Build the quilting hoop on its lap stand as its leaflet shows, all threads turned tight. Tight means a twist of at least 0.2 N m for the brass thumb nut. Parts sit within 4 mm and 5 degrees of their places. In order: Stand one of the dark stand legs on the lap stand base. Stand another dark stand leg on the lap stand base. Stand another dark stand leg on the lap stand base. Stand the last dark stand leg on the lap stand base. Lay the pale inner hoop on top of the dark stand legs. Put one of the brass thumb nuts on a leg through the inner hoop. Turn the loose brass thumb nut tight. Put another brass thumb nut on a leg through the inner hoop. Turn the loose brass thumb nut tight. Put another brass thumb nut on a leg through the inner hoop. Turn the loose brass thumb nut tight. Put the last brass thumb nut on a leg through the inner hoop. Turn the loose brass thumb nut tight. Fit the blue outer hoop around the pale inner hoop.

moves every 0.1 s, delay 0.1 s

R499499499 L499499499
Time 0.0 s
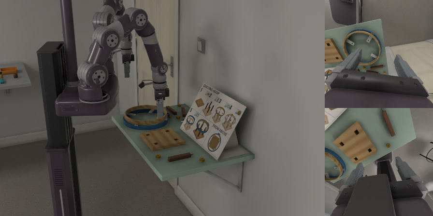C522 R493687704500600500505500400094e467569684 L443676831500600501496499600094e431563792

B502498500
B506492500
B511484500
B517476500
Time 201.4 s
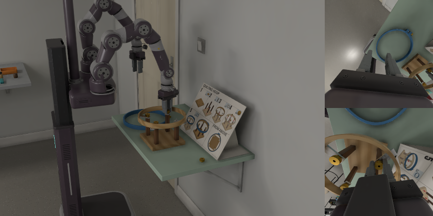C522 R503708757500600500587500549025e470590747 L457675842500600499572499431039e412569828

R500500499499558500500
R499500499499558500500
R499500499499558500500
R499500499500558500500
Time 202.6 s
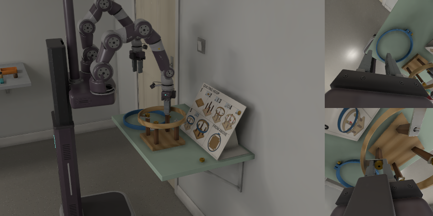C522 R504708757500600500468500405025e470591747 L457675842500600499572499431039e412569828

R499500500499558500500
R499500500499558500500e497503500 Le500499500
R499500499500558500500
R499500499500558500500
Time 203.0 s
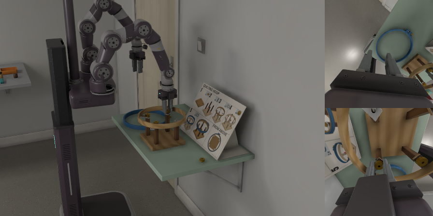C522 R504708757500600500408500460025e470591747 L457675842500600499572499431039e412569828

R499500499500558500500
R499500500499558500500
R499500500499558500500
R499500500500556500500
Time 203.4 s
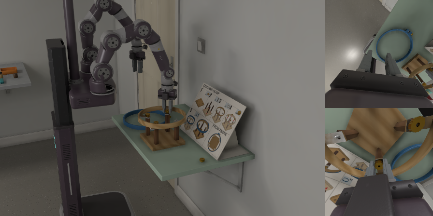C522 R504708757500600500409500541025e470591747 L457675842500600499572499431039e412569828

R499500499500547500500
R499500499500533500510
R499500500500507500508
R499500500500482500500
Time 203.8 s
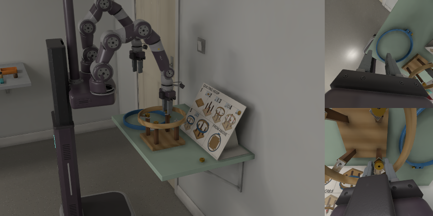C522 R504708757500600500446500584035e470591747 L457675842500600499572499431039e412569828

R499499500500461500500
R499498499500449500500
R499499500500443500500
R499499500500442500500
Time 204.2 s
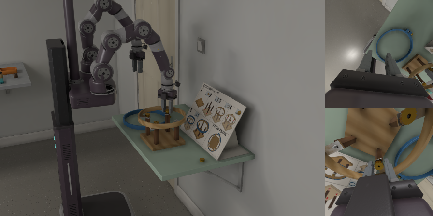C522 R503708757500600500409500541033e470591747 L457675842500600499572499431039e412569828

R500499500501442500500
R500499499501442500500
R499499499500442500500
R499499500500442500500
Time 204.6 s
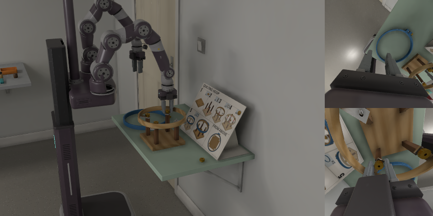C522 R504708757500600500413500450033e470591747 L457675842500600499572499431039e412569828

R499499500500442500500
R499500500500442500500
R499500500500442500500
R499499500501442500500
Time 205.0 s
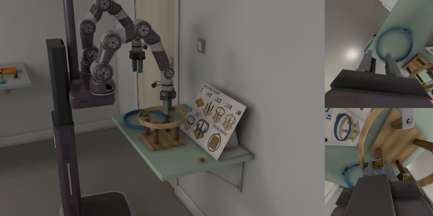C522 R504708757500600499469499405033e470591747 L457675842500600499572499431039e412569828

R499499499501443500500
R499499499500443500500
R499499499500442500500
R499499500500442500500
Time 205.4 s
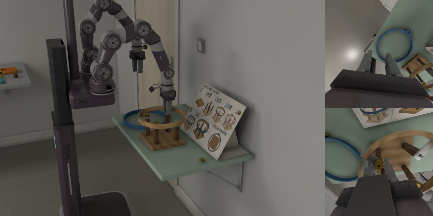C522 R504708757500600500558500418033e470591747 L457675842500600499572499431039e412569828

R499499500500442500500
R499500500500442500500
R500499500500442500500
R499499500500442500500
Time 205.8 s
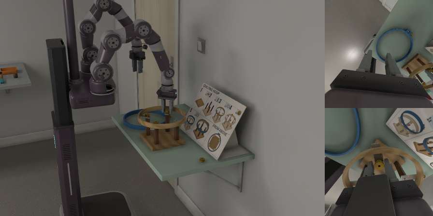C522 R503708757500600500597500478033e470591747 L457675842500600499572499431039e412569828

R499499500500442500500
R499499499501442500500
R500499499501442500500
R499499500500442499500
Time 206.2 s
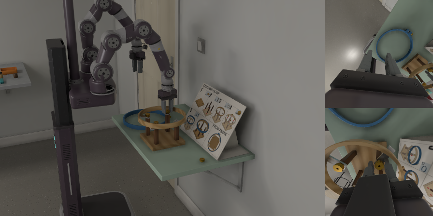C522 R504708757500600500582500557033e470591747 L457675842500600499572499431039e412569828

R499500500500442499500
R499499500500444500500
R499499499500454500500
R499499500500466500500
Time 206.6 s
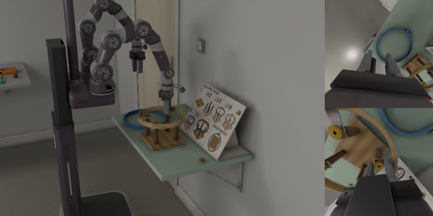C522 R504708757500600499515501599033e470591747 L457675842500600499572499431039e412569828

R499500499501482500500
hold
R499499500500499500500
hold
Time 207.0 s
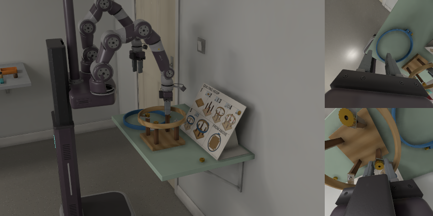C522 R504708757500600500492500600033e470591747 L457675842500600499572499431039e412569828

R499499500
R499499499500503500467
R499499499500512500500
R499499500500524500500
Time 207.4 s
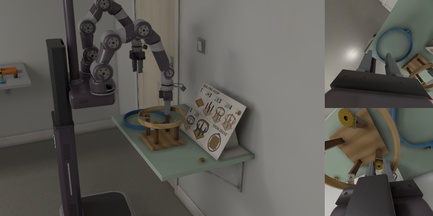C522 R504708757500600500495500600025e470591747 L457675842500600499572499431039e412569828

R499499500500539500500
R499499500500551500500
R499499500500557500500
R499499500500558500500
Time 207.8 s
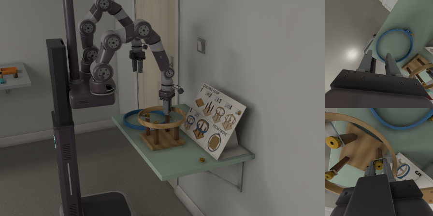C522 R504708757500600500561500580025e470591747 L457675842500600499572499431039e412569828

R499499499500558500500
R499499499500558500500
R499499499499558500500
R499499500499558500500
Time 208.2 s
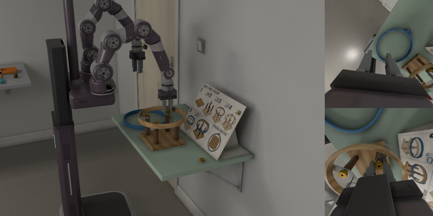C522 R504708757500600500600500508025e470591747 L457675842500600499572499431039e412569828

R499500500499558500500
R499500499500558500500
R499499499500558500500
R499499499500558500500
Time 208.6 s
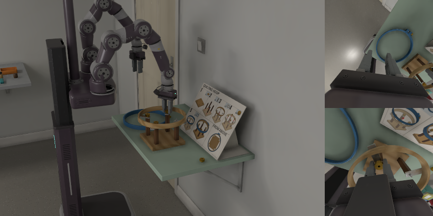C522 R504708757500600500573500432025e470591747 L457675842500600499572499431039e412569828

R499500499499558500500
R499500500499558500500
R499500500499558500500
R499500499500558500500
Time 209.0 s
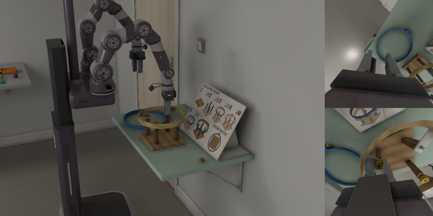C522 R504708757500600500509500400025e470591747 L457675842500600499572499431039e412569828

R499500499500558500500
R499500499500558500500
R499500499499558500500
R499500499499558500500
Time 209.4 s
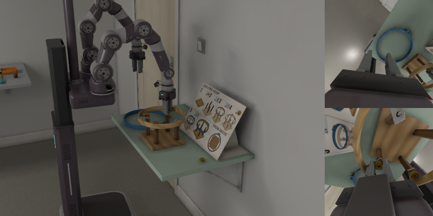C522 R504708757500600500432500427025e470591747 L457675842500600499572499431039e412569828

R499500500499558500500
R499500500500558500500
R499500499500558500500
R499500499500558500500
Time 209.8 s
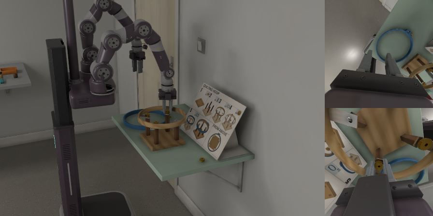C522 R504709757500600500400500501025e470591747 L457675842500600499572499431039e412569828

R499500500500558500500
R499500500500556500500
R499500500500547500500
R499500500500533500510
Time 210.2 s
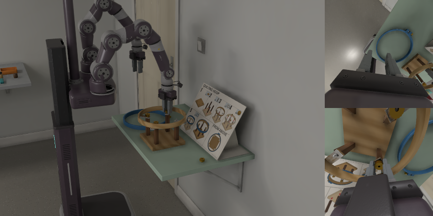C522 R504709757500600500432500573025e470591747 L457675842500600499572499431039e412569828

R499500500500507500508
R499499500500482500500
R499499499500461500500
R499499499500449500500
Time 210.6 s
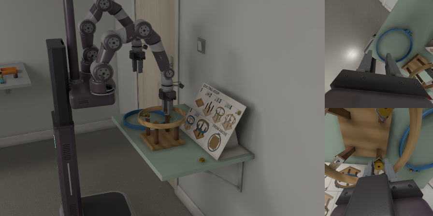C522 R504709757500600500432500573033e470591747 L458675842500600499572499431039e412569828

R499499500500443500500
R500499500500442500500
R500499500501442500500
R499499499501442500500
